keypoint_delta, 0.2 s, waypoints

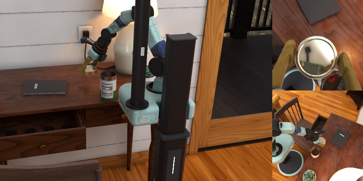R -193 695 1678, -44 85 28, 55 0 84, 84. Camera 991, 2 43 90, 100 -5 0

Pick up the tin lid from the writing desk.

R545494508507502523514502496
